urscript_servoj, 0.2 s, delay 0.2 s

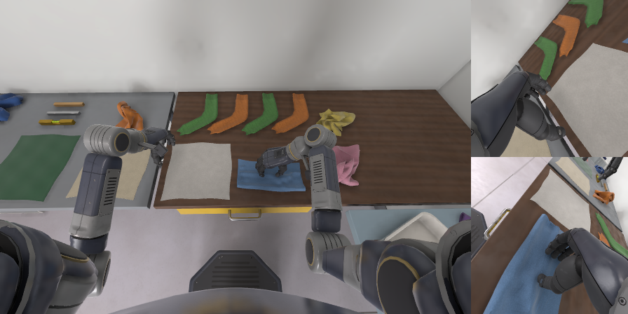R joints 9 19 -5 83 39 -99 -83, 440 -131 822, 0 0 -100, 7 100 0, 40, tips 15 19 124, 21 74 125, 4 74 125, -12 75 122, -27 77 109. L joints 68 27 -66 110 31 -82 -4, 470 239 922, 0 0 -100, -97 26 0, 74, tips 15 -2 124, 21 -91 125, 4 -91 126, -13 -92 121, -27 -93 108. Torso joints 622. Base. Head 0 57. Camera 103 0 1469, 54 0 -84, 0 -100 0
servoj([0.1647, 0.3240, -0.0885, 1.4478, 0.6821, -1.7301, -1.4502]) # right
rq_move(149) # right
set_thumb([0.015, 0.019, 0.124]) # right
set_index([0.021, 0.074, 0.125]) # right
set_middle([0.004, 0.074, 0.125]) # right
set_ring([-0.012, 0.075, 0.122]) # right
set_little([-0.027, 0.077, 0.109]) # right
servoj([1.1819, 0.4711, -1.1547, 1.9188, 0.5389, -1.4230, -0.0768]) # left
rq_move(58) # left
set_thumb([0.015, -0.002, 0.124]) # left
set_index([0.021, -0.091, 0.125]) # left
set_middle([0.004, -0.091, 0.126]) # left
set_ring([-0.013, -0.092, 0.121]) # left
set_little([-0.027, -0.093, 0.108]) # left
set_torso([0.622])
set_base([0.000, 0.000, 0.0000])
set_head([-0.0009, 1.0012])

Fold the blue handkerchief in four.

servoj([0.1635, 0.3222, -0.0894, 1.4418, 0.6811, -1.7225, -1.4542]) # right
rq_move(147) # right
set_index([0.021, 0.075, 0.125]) # right
set_middle([0.004, 0.075, 0.125]) # right
set_ring([-0.012, 0.076, 0.122]) # right
set_little([-0.027, 0.077, 0.110]) # right
set_middle([0.004, -0.092, 0.125]) # left
